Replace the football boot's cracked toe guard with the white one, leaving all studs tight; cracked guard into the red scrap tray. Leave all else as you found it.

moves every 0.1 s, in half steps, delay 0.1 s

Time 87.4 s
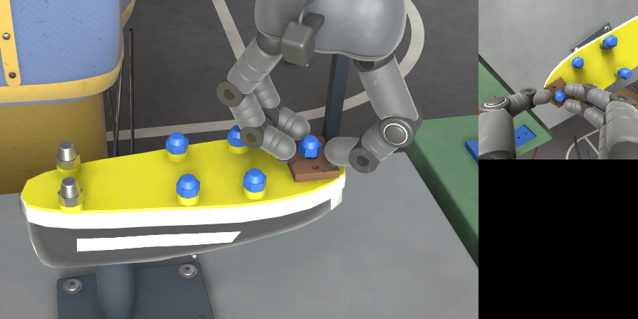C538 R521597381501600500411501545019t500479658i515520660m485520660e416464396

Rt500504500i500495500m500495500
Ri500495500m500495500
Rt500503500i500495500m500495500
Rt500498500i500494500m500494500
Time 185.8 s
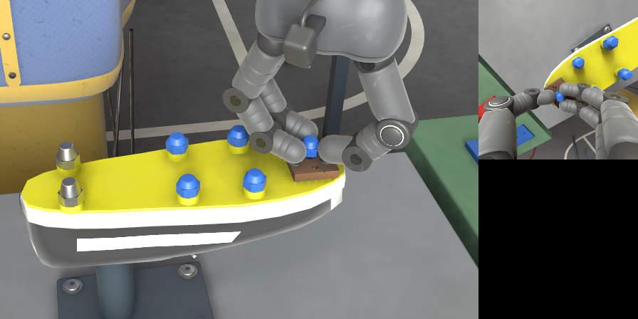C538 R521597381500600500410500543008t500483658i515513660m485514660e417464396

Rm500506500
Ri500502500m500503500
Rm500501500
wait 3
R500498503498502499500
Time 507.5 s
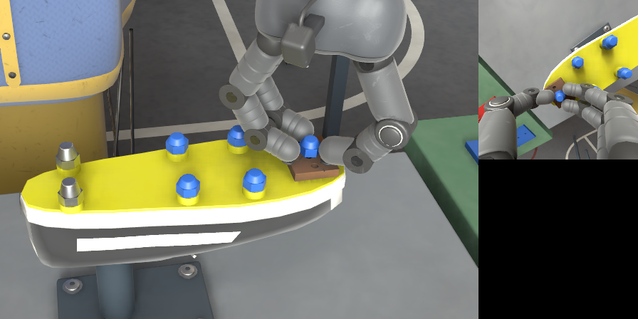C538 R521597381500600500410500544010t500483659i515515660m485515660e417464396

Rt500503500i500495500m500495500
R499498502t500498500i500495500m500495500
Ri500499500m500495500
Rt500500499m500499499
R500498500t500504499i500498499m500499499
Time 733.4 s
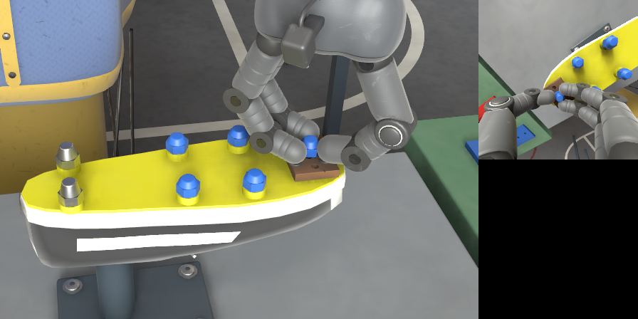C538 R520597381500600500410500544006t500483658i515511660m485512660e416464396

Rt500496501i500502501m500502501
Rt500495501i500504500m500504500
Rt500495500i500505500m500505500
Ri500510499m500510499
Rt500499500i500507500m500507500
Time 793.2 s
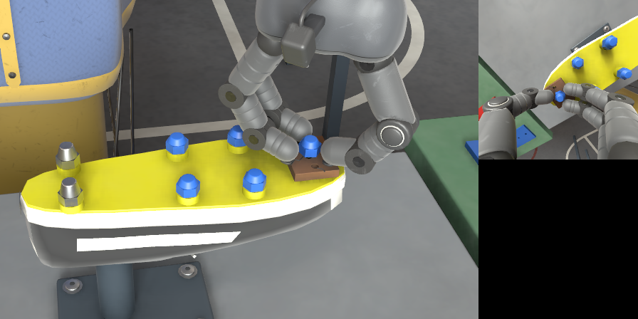C538 R521597381500600500411500545013t500482659i515517660m485517660e417463397

Rt500503500i500495500m500495500
Rt500503500i500495500m500495500
R499498502t500504500i500495500m500495500
Rt500499500i500500499m500495500
Rm500494500
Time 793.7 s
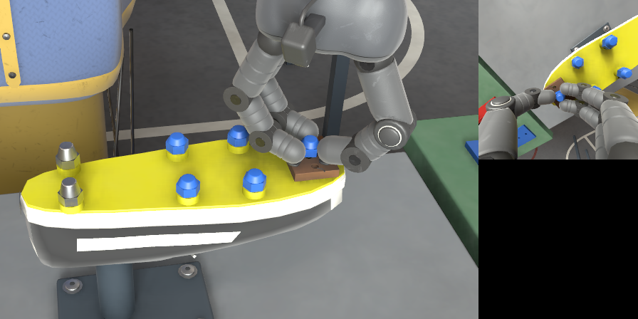C538 R521597381500600500411500545005t500485659i515511661m485512661e417464397

Rt500502499i500498499m500499499
Rt500505498i500496499m500499498
R500498500500498500500t500506497i500495498m500497497
R499498502t500504498i500497499m500497498
Rt500501499i500499499m500498499
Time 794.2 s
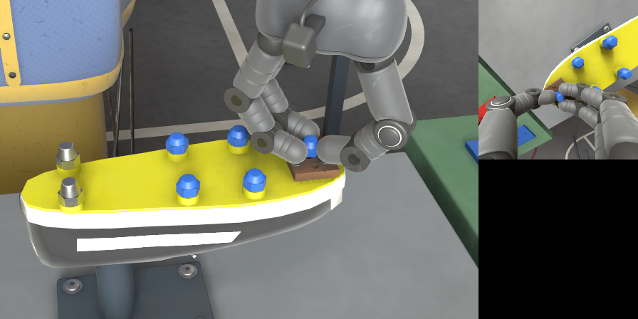C538 R521597381500600500410500544003t500485659i515510660m485512660e417464397

Rt500499500i500501500m500500501
Rt500498500i500502500m500502500
Rt500497500i500504500m500503500
Rt500496500i500505500m500505500
Rt500493500i500508500m500509500
Rt500496500m500509500
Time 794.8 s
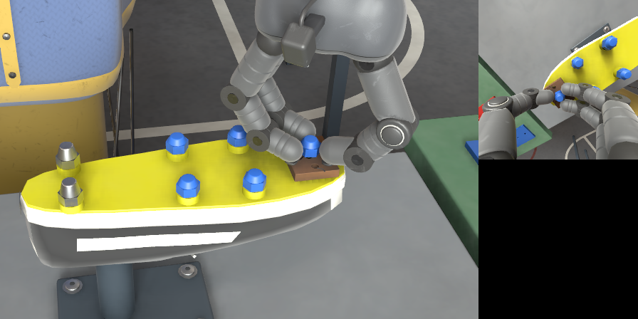C538 R520597380500600500410500544014t500480659i515516660m485517661e417463397

R500498503m500505500
Rm500501500
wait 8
Rt500505500i500496501m500495500
Rt500506500
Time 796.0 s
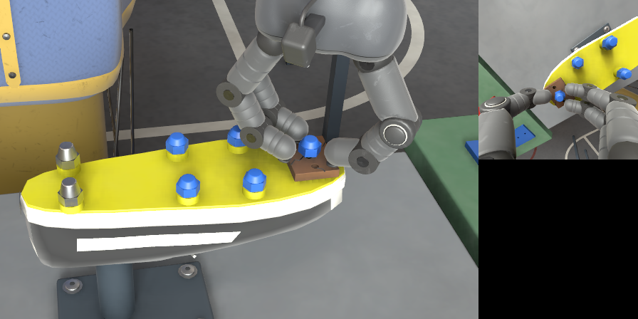C538 R520597381500600500410500544021t500477659i515520660m485521661e417463397

Ri500495500m500494500
Rt500504500i500494500m500494500
Rt500503500i500494500m500494500
Rt500498500i500495500m500494500
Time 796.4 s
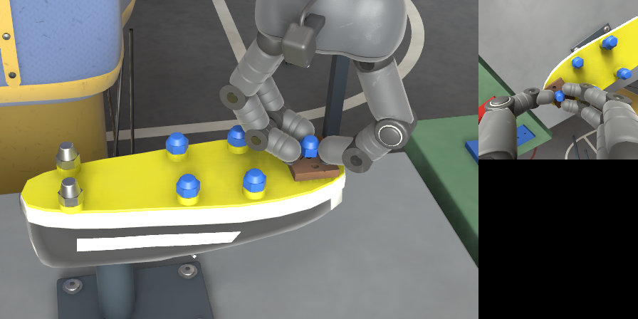C538 R520597381500600500410500544009t500483659i515515660m485515661e417463397

Ri500494499m500494499
Rt500501499i500499499m500499499
R502498501t500504498i500498498m500498498
Rt500506497i500498497m500497497
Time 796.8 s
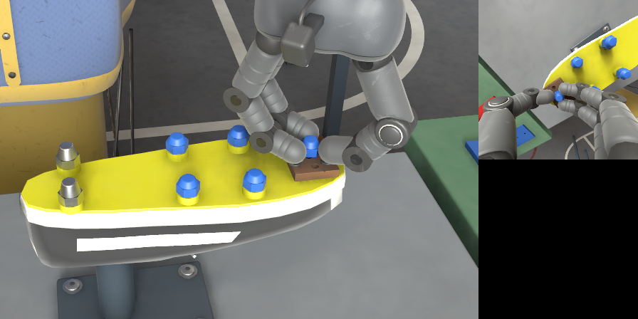C538 R520597381500600500410500544006t500483659i515510660m485511661e417463397

Ri500496498m500496497
Rt500503499i500497499m500497498
Rt500501500i500499500m500499500
Rt500498500i500501500m500501500
Rt500497500i500503500m500503500
Rt500496500i500504500m500504500
Rt500495500i500505500m500505500
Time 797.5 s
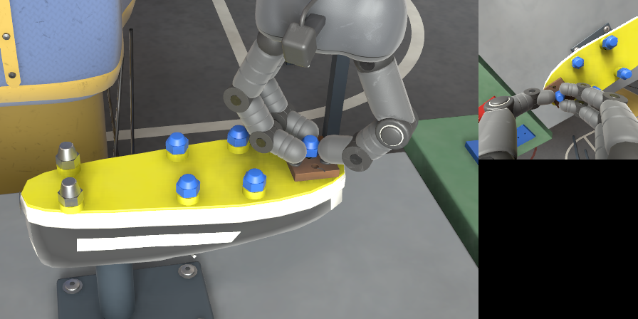C538 R521597381500600500410500544008t500482658i515512660m485513660e417463397

Rt500496500i500509500m500508500
Ri500507500
Ri500504500m500503500
hold
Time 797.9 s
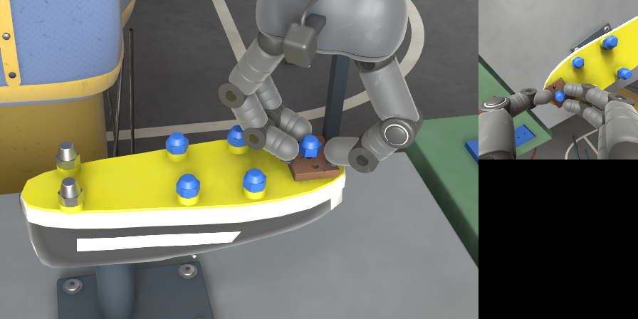C538 R521597381500600500410500544019t500478658i515520660m485520660e417463397

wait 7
Rt500505501i500496500m500495500
Rt500506500i500495500
Ri500495500m500494500
Rt500504500i500495500m500494500
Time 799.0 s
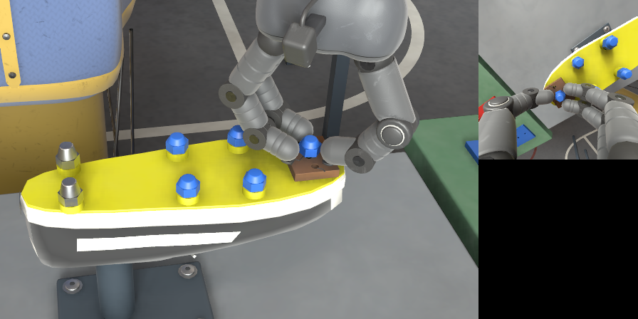C538 R521597381500600500410500544012t500482659i515517660m485517660e417463397

Rt500503500i500495500m500494500
Rt500503500i500495500m500494499
Rt500498500i500495500m500494499
Rt500500499i500500499m500498499
Rt500502498i500499498m500498498
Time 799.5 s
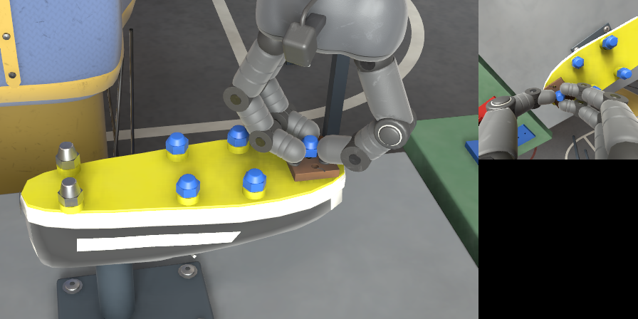C538 R521597381500600500410500544005t500484659i515511661m485511661e417463397

Rt500505497i500498498m500497497
hold
Rt500503498i500498499m500497498
Rt500501500i500499500m500499500
Rt500498500i500501500m500501500
Rt500497500i500503500m500502500
Rt500496500i500504500m500504500
Rt500495500i500505500m500505500
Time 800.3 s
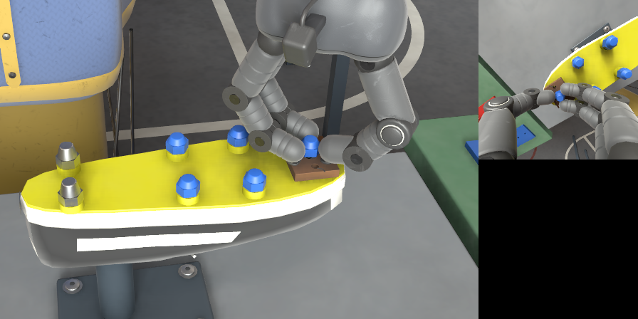C538 R521597381500600500410500544008t500483658i515513660m485513660e417463397

Ri500506500m500509499
Ri500505500m500507499
Rm500504500
Rt500499501
